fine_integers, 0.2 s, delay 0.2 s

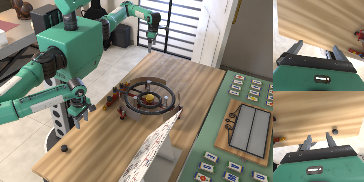R 353 -339 135, 0 0 -100, 1 -100 0, 52. L 343 457 173, 0 0 -100, 18 -98 0, 110. Base. Camera 968 -973 1006, -36 70 -62, 88 48 3
35346,-33910,13456,31409,151,65,5159,34338,45659,17292,31261,2911,-10,11000,0,0,0

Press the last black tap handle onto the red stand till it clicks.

31361,-41907,11990,31344,136,53,5159,34332,45676,17289,31261,2911,-12,11000,-11,13,1
